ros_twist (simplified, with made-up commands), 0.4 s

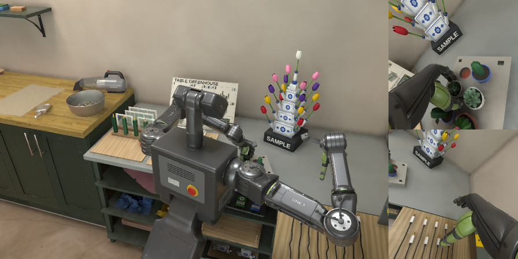R 333 -419 254, 0 0 -100, 100 0 0, 96, tips 15 -12 123, 21 106 124, 4 106 125, -13 107 122, -28 104 102. L 481 -19 55, 0 0 -100, -99 15 0, 57, tips 14 -11 124, 24 -82 125, 6 -83 126, -10 -40 61, -22 -40 56. Base. Camera -782 -531 1065, 71 47 -53, 54 -84 -1

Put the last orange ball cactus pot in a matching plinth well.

right_twist: {linear: {x: 0.000, y: 0.000, z: 0.000}, angular: {x: 0.00, y: 0.00, z: 0.00}}
right_gripper: {position: 0.096}
right_thumb: {thumb_x: 0.000, thumb_y: 0.000, thumb_z: 0.000}
right_index: {index_x: 0.000, index_y: 0.000, index_z: 0.000}
right_middle: {middle_x: 0.000, middle_y: 0.000, middle_z: 0.000}
right_ring: {ring_x: 0.000, ring_y: 0.000, ring_z: 0.000}
right_little: {little_x: 0.000, little_y: 0.000, little_z: 0.000}
left_twist: {linear: {x: 0.000, y: 0.002, z: 0.061}, angular: {x: 0.00, y: 0.00, z: 0.00}}
left_gripper: {position: 0.057}
left_thumb: {thumb_x: 0.000, thumb_y: 0.000, thumb_z: 0.000}
left_index: {index_x: 0.000, index_y: 0.000, index_z: 0.000}
left_middle: {middle_x: 0.000, middle_y: 0.000, middle_z: 0.000}
left_ring: {ring_x: 0.000, ring_y: -0.001, ring_z: 0.010}
left_little: {little_x: -0.001, little_y: 0.000, little_z: 0.004}
cmd_vel: {linear: {x: 0.000, y: 0.000}, angular: {z: 0.000}}
